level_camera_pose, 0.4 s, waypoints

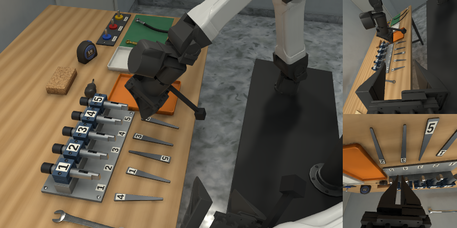R -60 582 569, -56 81 16, -39 -9 -92, 8. L 82 453 273, -24 44 86, 87 49 -1, 75. Camera 662, 1 71 70, 100 -1 0
R485646392444581516461491408008 L521613318476544586587549499075

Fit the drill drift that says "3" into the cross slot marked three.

R482651390433572521467497406008
